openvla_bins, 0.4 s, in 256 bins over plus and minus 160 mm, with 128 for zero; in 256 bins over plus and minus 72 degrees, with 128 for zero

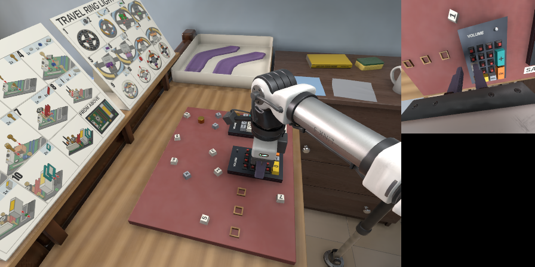R 147 86 575, 6 75 66, 27 -65 71, 24. Camera 1387, -6 -74 -67

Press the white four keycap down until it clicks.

129 133 133 128 128 128 56
